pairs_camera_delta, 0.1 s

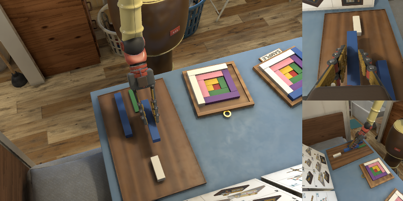R -3 64 1084, 22 95 23, -96 25 -9, 28. Camera 1046, -6 -55 -84

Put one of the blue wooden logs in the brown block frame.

position x=+63 y=-30 z=+14 rotation rx=+0.0 ry=+0.7 rz=+0.1 grip=-8
